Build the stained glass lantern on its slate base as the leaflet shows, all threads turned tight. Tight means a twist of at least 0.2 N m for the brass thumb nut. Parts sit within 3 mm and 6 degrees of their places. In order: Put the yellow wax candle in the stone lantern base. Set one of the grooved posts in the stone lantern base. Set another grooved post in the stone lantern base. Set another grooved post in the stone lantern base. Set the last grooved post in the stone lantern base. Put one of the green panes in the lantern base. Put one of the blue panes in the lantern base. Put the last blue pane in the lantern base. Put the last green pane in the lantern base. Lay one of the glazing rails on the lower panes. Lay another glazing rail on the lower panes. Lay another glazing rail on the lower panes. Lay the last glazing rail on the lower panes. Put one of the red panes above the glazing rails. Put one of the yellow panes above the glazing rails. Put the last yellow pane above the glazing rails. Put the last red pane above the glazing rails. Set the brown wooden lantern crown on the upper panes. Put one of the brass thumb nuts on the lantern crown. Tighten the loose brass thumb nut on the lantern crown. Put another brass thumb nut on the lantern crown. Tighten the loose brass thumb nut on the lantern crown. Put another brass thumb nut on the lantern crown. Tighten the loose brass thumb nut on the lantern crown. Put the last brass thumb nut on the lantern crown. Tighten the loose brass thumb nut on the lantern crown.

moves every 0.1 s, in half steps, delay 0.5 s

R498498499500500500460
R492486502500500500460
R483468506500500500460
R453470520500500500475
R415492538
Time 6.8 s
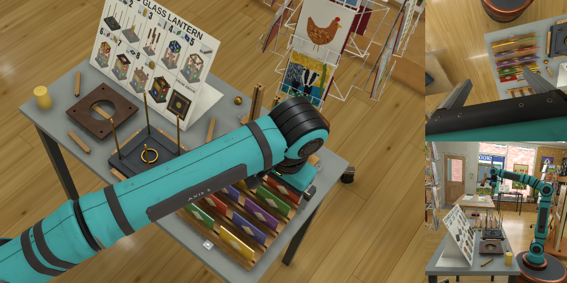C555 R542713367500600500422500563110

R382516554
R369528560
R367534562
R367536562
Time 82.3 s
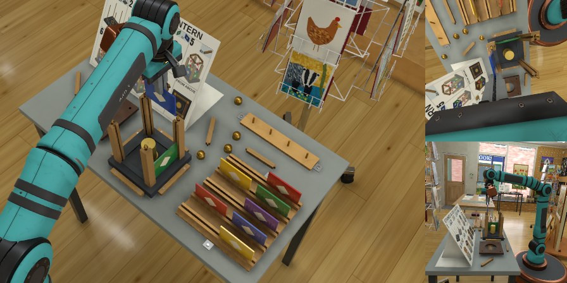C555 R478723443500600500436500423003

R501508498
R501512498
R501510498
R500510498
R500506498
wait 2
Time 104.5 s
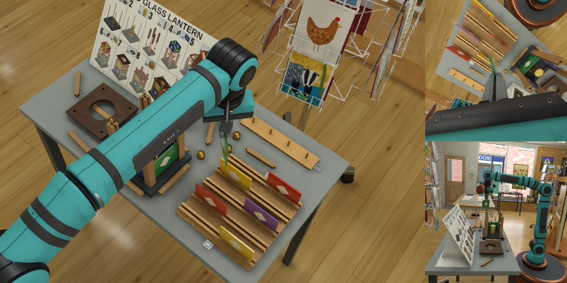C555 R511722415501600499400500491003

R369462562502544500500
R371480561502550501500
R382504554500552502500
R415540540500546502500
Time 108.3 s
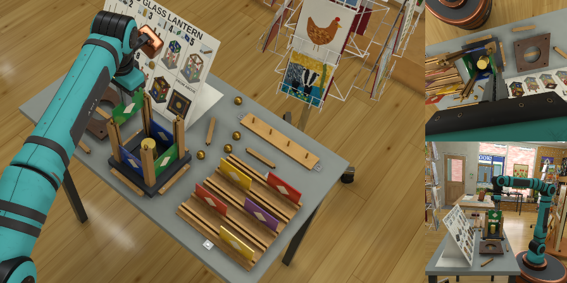C555 R455737441500600500423500564003

R500558498
R500536498
R500524498
R501512498
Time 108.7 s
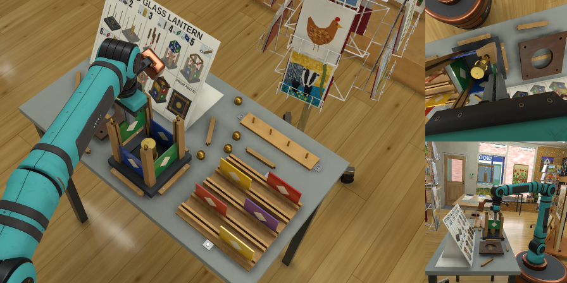C555 R455757441500600500423500564003

hold
R500500498
hold
hold
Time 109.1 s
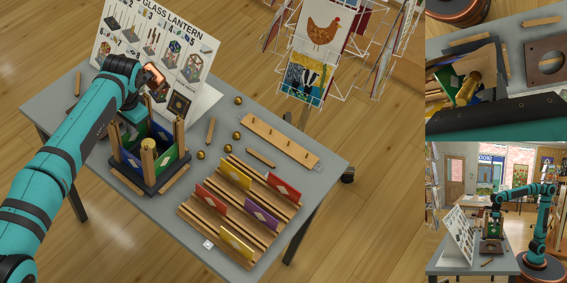C555 R455766441500600500423500564003

R500500498500498500513
hold
hold
hold
hold
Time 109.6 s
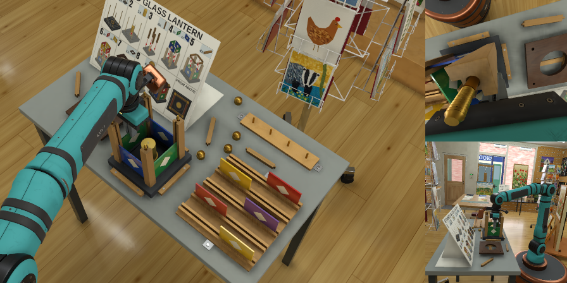C555 R455767441500600500423500564003

hold
R499476496500500500509
R497452497500496500500
R489418499500472500500
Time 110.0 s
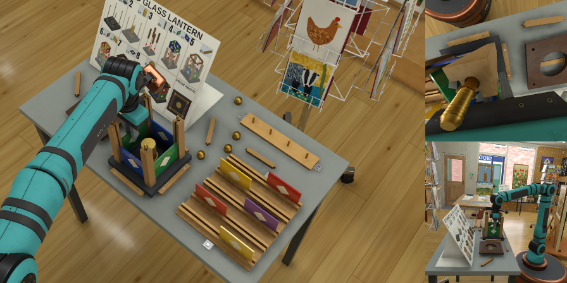C555 R455767441500600500423500564016

R478406501500444500500
R446434505500418500500
R414482509500408500500
R390534513500408500500
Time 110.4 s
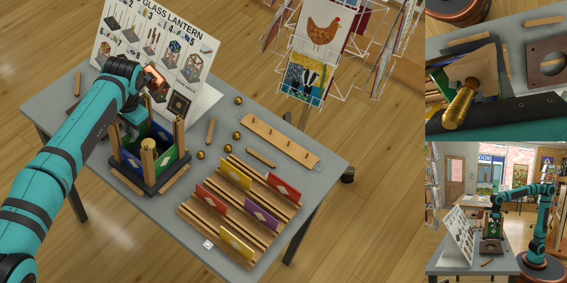C555 R455765441500600500423500564025

R382562515500414502500
R382578515500418502500
R384584515500418502500
R400596511500418502500
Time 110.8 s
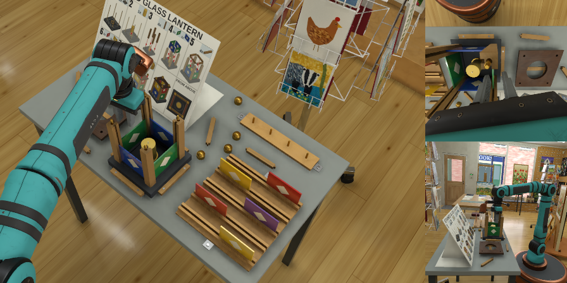C555 R449752442500600500405500531025

R421604507500420502500
R453596503499434502500
R477574500500452502500
R493540498500476502500
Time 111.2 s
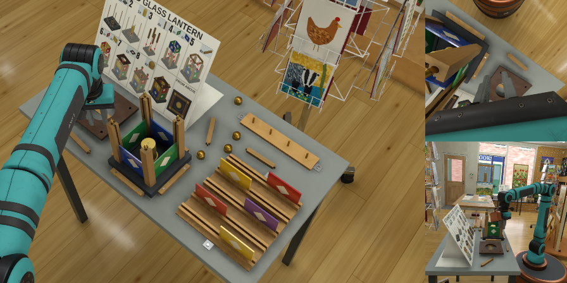C555 R428763445501600500403501477025

R497516497
R500502498500498500500
hold
R500498498500500500500
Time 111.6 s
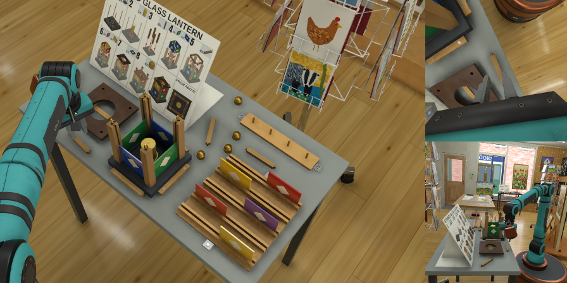C555 R415780447501600500424500435025

R500500498
R500510498
R501522498
R501526498
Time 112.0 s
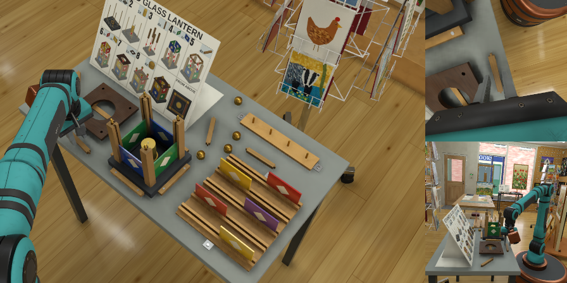C555 R415784447500600500429500429025

R500522498
R500512498
hold
hold
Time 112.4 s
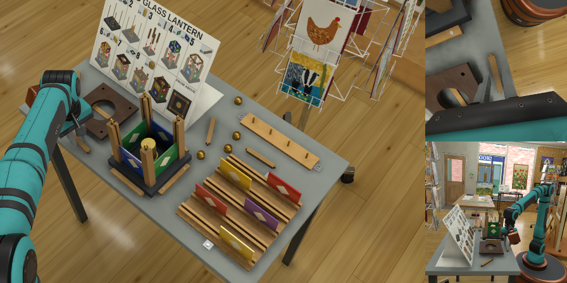C555 R415786447500600500429500430025

R501498498500500500475
hold
R500498498
hold
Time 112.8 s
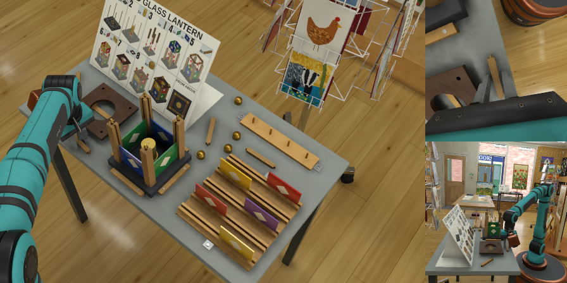C555 R415790447500600500429500430025

hold
hold
R501478498
R501454498
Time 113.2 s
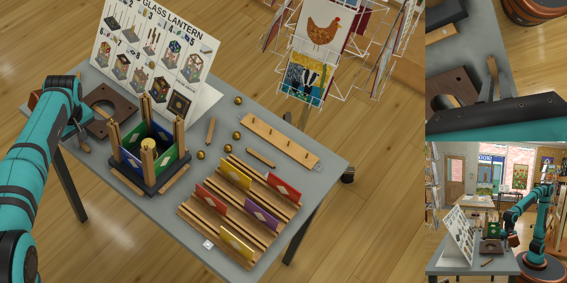C555 R415790447500600500429500430013

R507416496502508500500
R515390494500516500500
R533376494500534500500
R549374492500552500500
R569378489500570500500
R579384486500582500500
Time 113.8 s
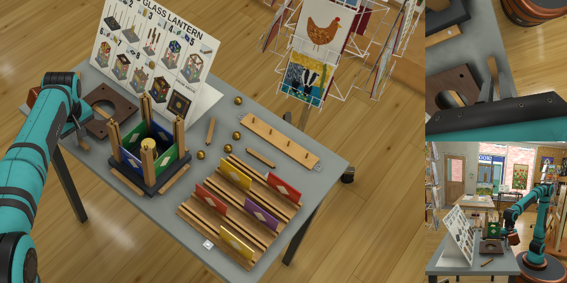C555 R415783447500600500428500430013

R587388486500588500500
R589390486500590498500
R589390486500590498500
R589394486500592498500
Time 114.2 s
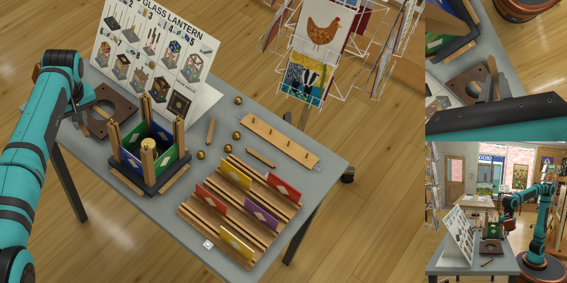C555 R423760446500600500411500454013

R591410485500594498500
R587438486500590498500
R563490488500564498500
R535538493500536498500
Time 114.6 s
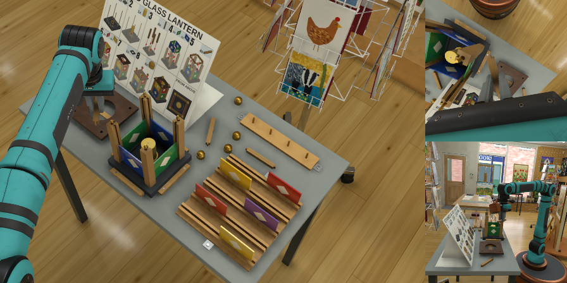C555 R439740444499600500400499509013

R512560497
R503554497
R500530498
R499512496500500500500
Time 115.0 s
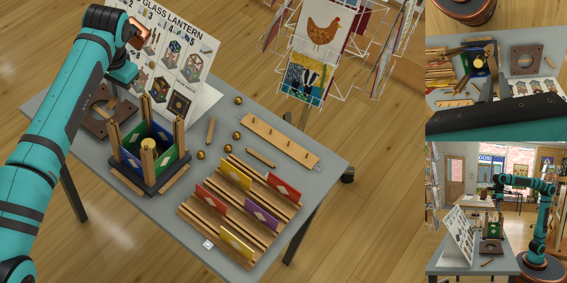C555 R454728442499600501420499560013

R500500498
hold
hold
R500504498
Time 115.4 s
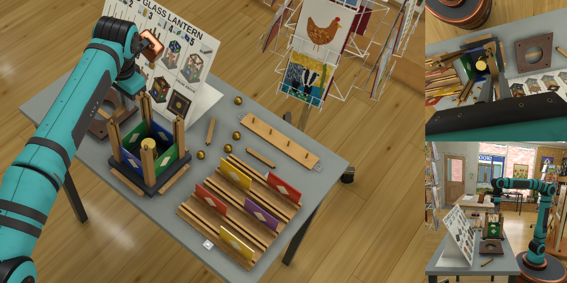C555 R455738441500600500423500564013

R500510498
R500514498
R500512498
R500510498
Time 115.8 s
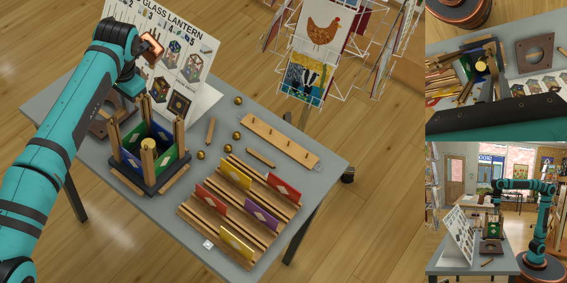C555 R455739441500600500423500564013

R500506498
hold
hold
R501498496
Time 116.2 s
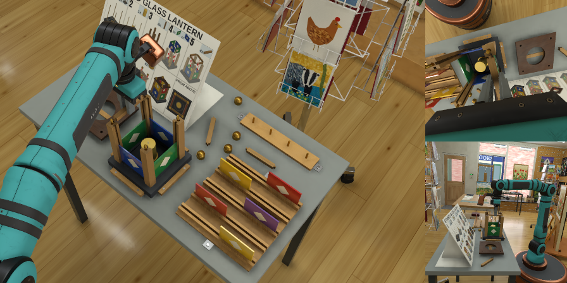C555 R455741441500600500423500564013

hold
hold
R500516498
R500538498
R500568498
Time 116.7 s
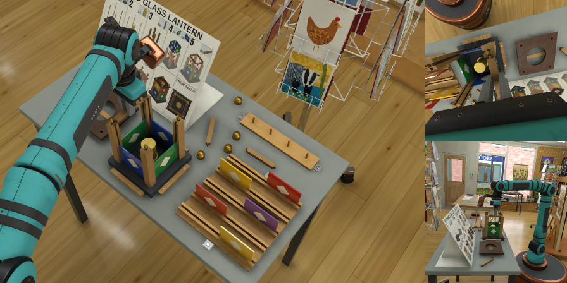C555 R455742442500600500423500564013

R500584498
R500580498
R500564498
R500542498
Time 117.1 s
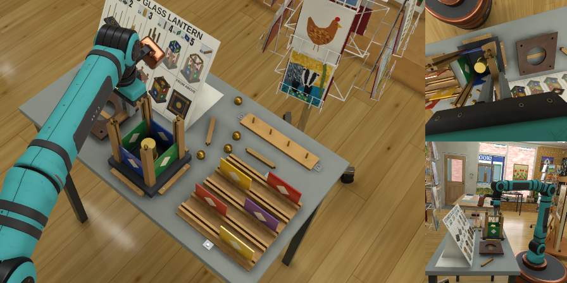C555 R456744441500600500423500564013

R500528498
R500514498
hold
hold
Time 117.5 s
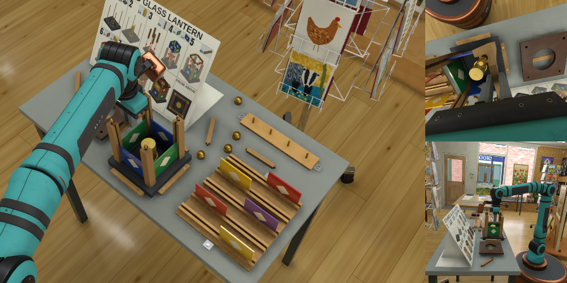C555 R456758441500600500423500564013

R500502498500500500512
hold
hold
hold
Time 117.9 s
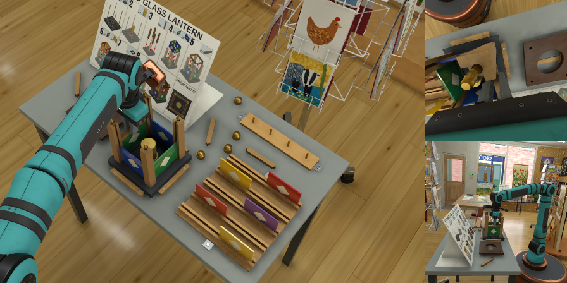C555 R455763441500600500423500564013

hold
hold
R501474498
R501448496500504500500
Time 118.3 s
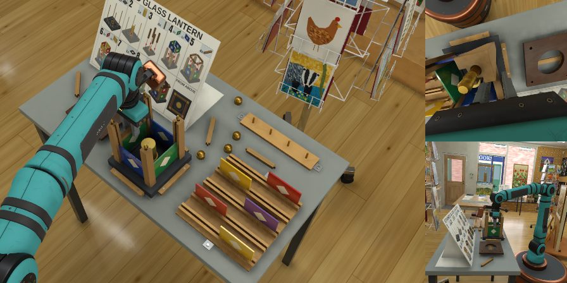C555 R455764442500600500423500564025

R502410493500514500500
R509392485500526500500
R532408455500538500500
R561446421500546500500
R586486400500548500500
R601512401500548500500
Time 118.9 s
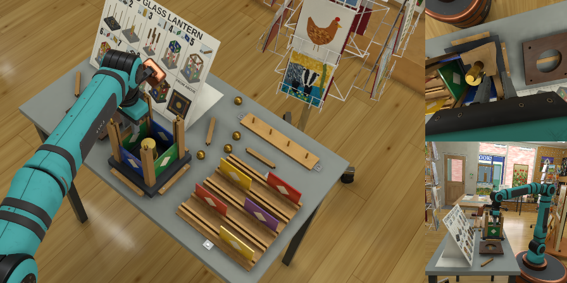C555 R456758441500600500424500565025

R613524416500548500500
R626530434500550498500
R634528460500550498500
R640526484498550499500
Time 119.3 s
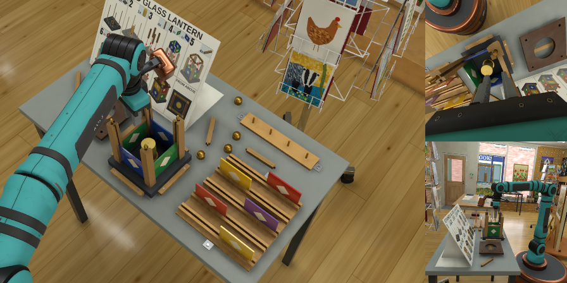C555 R463744432500600500442500582025

R643522510498548499500
R641522529498546499500
R639520544499544496500
R635518553500542498500
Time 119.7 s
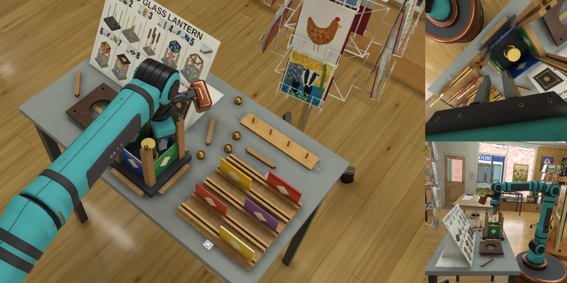C555 R483748418499600501470499595025

R634522557500542498500
R630532558500544498500
R618556553500548498500
R602580547500550498500
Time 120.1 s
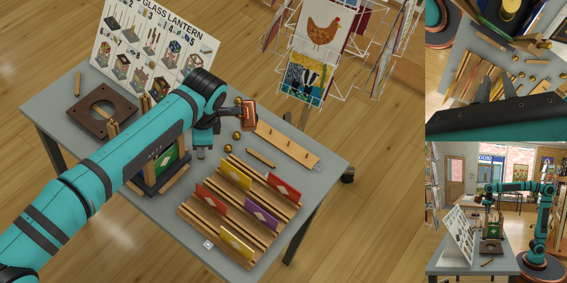C555 R509753420499600500500500600025

R576606533500550498500
R551616522500546498500
R523602511500536498500
R507576504501522498500
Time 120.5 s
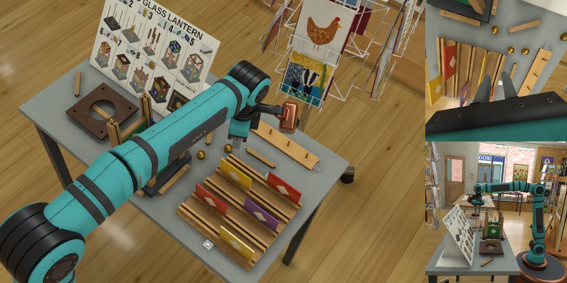C555 R533757431499600500527500596025

R500540500501510498500
hold
hold
R498498500500500500500
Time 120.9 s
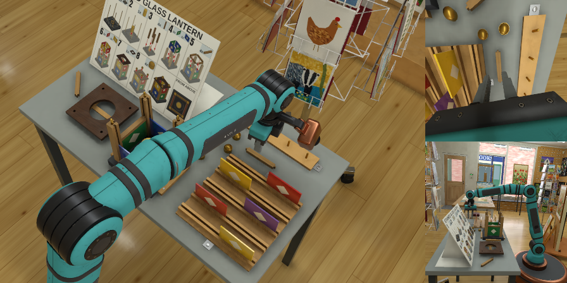C555 R547776437500600500555501583025

hold
hold
R500498498
R500504498
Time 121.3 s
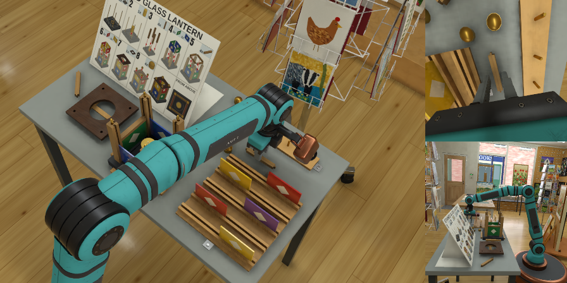C555 R547784437500600500561500579025

R498516499
R498526499
R498528499
R498520499
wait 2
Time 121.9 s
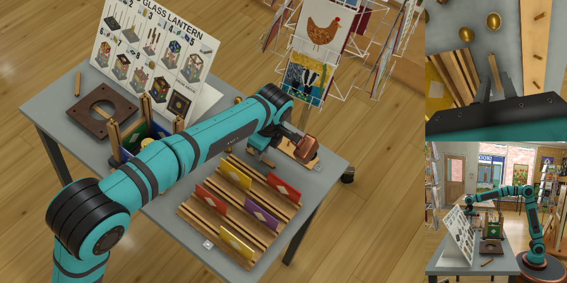C555 R547785437500600500561500579025

hold
R500498500500500500475
hold
hold
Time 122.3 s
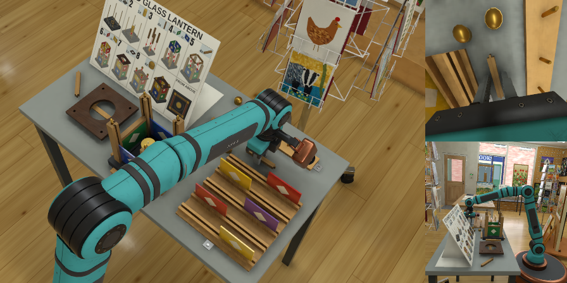C555 R547790437500600500561500579025

hold
hold
hold
hold
hold
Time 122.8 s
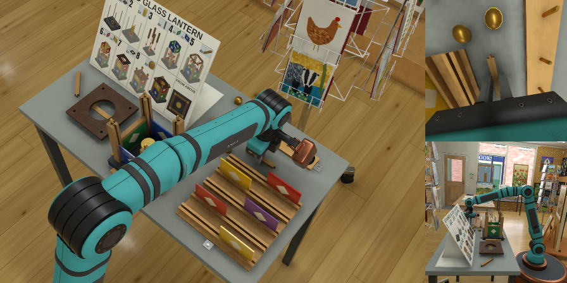C555 R547790437500600500561500579013

R496498501
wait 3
R498476499
R497450497500494500500
R488412495500474500500
R476392487500452500500
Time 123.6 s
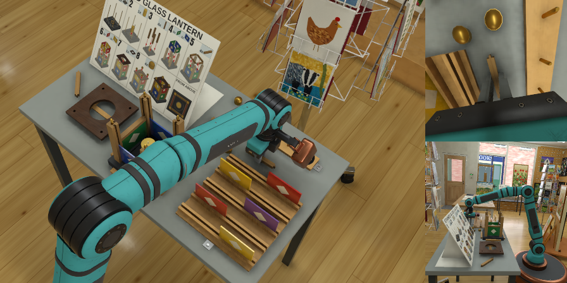C555 R547790437500600500561500579013

R446388474500438500500
R416400459500434500500
R393418451500434500500
R382430447500434500500
R380436448500436502500
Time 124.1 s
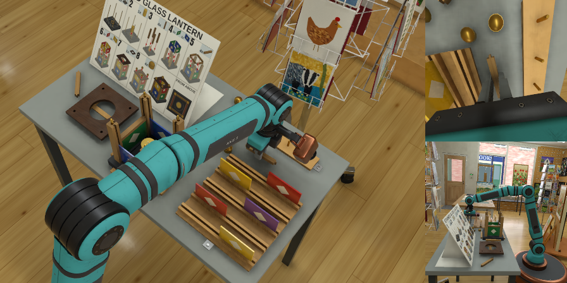C555 R546780437500600500553500585013

R377436452500436502500
R379430460500436502500
R377426471500434500500
R380420481500434500500
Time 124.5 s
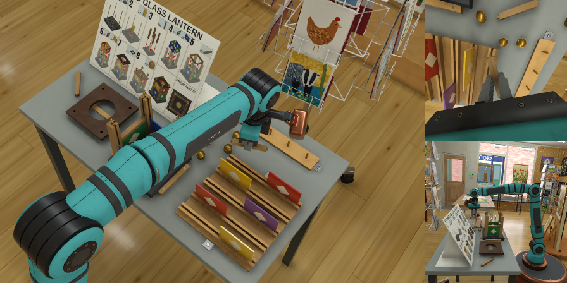C555 R531763430501600500514500599013

R381414493500434502500
R386410504499436502500
R393416510499440502500
R419456512500454502500
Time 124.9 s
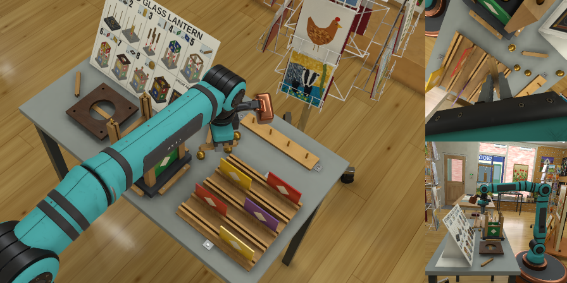C555 R509751422501600500473500596013

R447500509500470502500
R477536506500486502500
R490544502
R498530499
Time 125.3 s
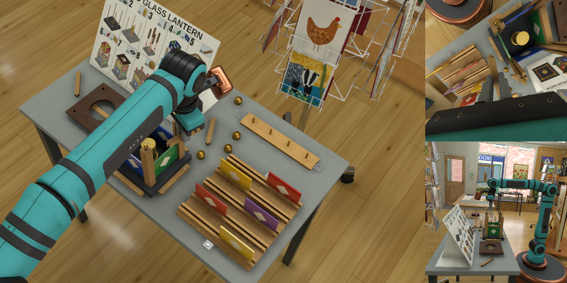C555 R487735421501600500436501577013

hold
hold
hold
R502502500
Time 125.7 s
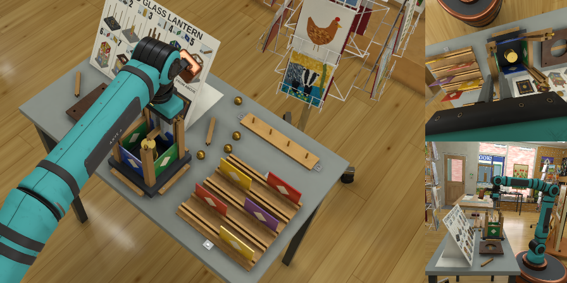C555 R478736422500600500423500564013

R502506500
R502510500
R500508498
R500508498
R500508498
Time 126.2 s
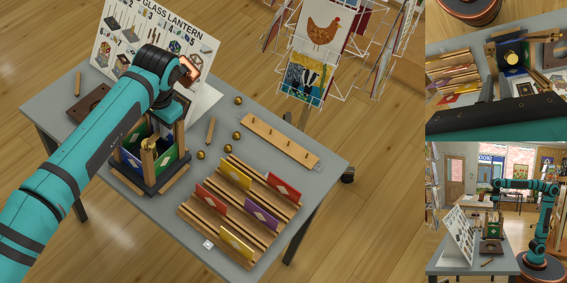C555 R478739422500600500423500564013

R500508498
R500508498
hold
hold
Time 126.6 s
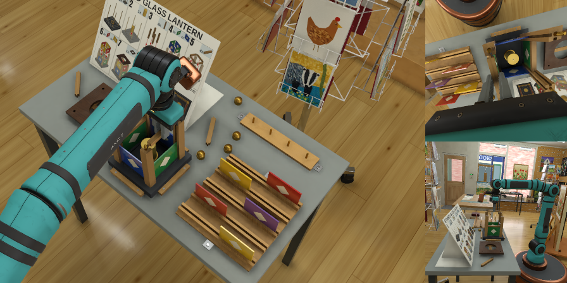C555 R479740423500600500423500564013

hold
R498516499
R498538499
R500568498
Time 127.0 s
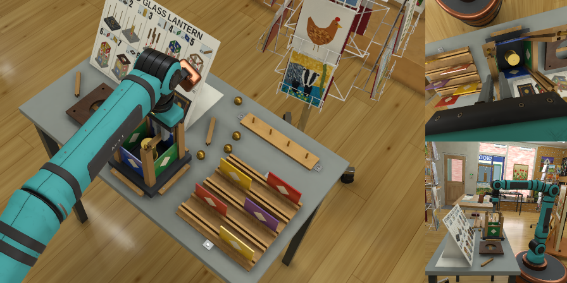C555 R479742423500600500423500564013

R500584498
R500580498
R500564498
R500542498
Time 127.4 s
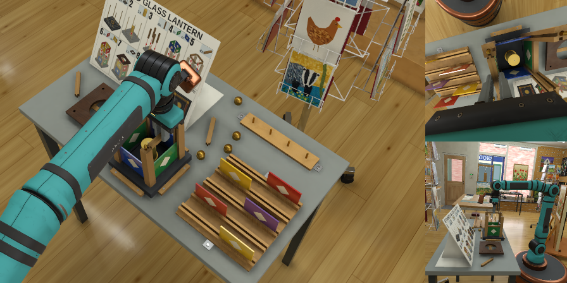C555 R478745423500600500423500564013

R500528498
R500514498
hold
hold
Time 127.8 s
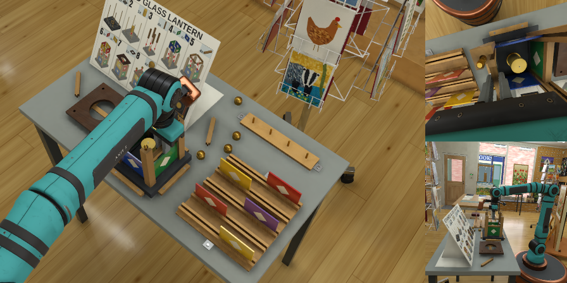C555 R479760423500600500423500564013

hold
R500502498500500500512
hold
hold
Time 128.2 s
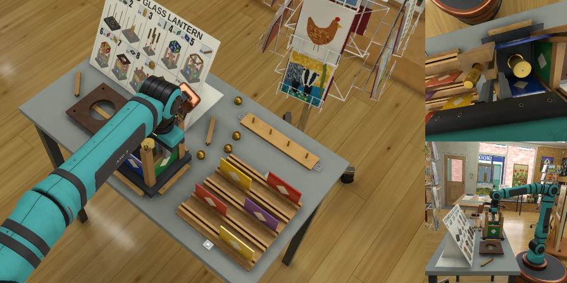C555 R479763423500600500423500564013

hold
R498498499
hold
hold
hold
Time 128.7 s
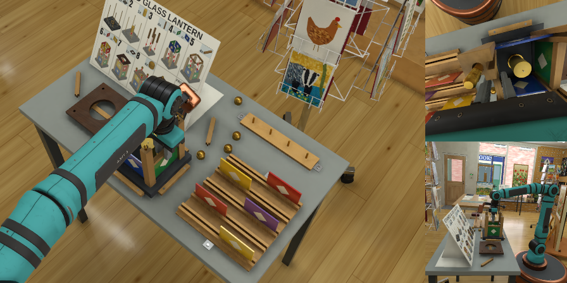C555 R479764423500600500423500564025

R500474498
R498446500
R488408511502490500500
R474394527500480500500
R444420557500472500500
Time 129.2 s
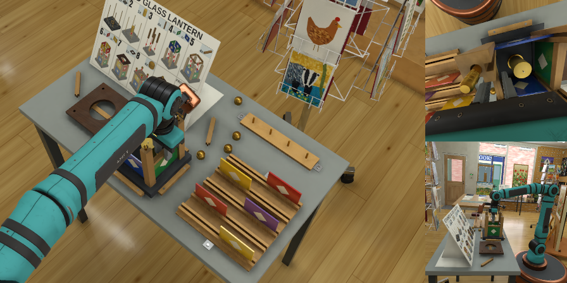C555 R478764423500600500423500564025

R420466584500470500500
R402510603500472500500
R397528608500474500500
R395538609500474502500
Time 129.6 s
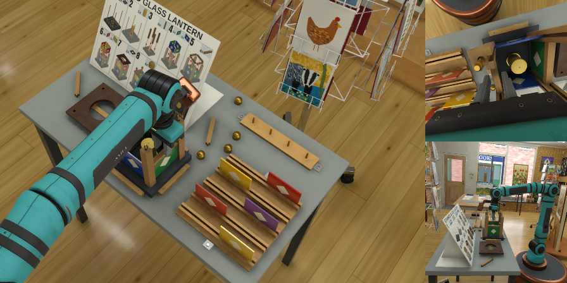C555 R477753424500600501421500561025

R395540609500474502500
R397542608500474502500
R397542608500476502500
R397542608500476502500
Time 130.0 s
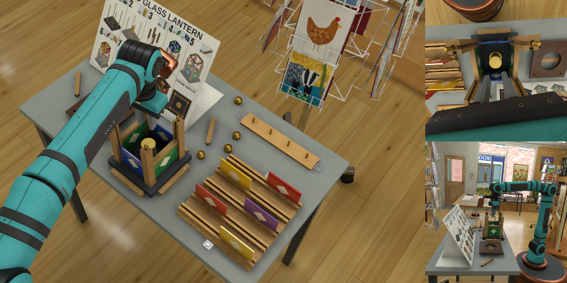C555 R464748439501600500411501546025

R397542606502476501500
R397540606502474501500
R397540606502474501500
R397540608500476502500
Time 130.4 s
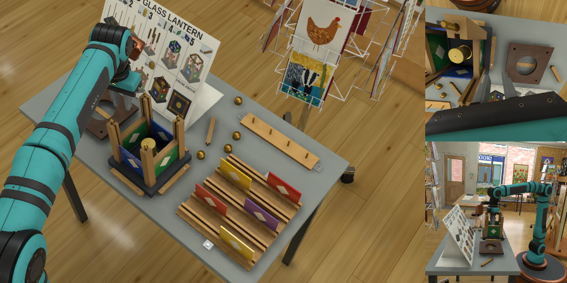C555 R445755459501600500405501531025

R401546605500476502500
R410562595500474502500
R425580579500472500500
R451584549500478500500
